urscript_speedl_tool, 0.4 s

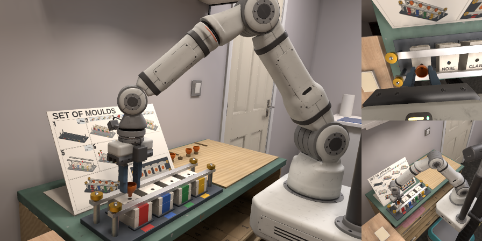R -113 302 655, 0 100 0, 64 0 77, 31. Base. Camera 1286, 1 18 98, 100 -6 0

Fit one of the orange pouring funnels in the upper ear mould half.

speedl(in_tool([0.000, 0.000, 0.006, 0.00, 0.00, 0.00]), a=5)
rq_move(189)
set_base([0.000, 0.000, 0.000])
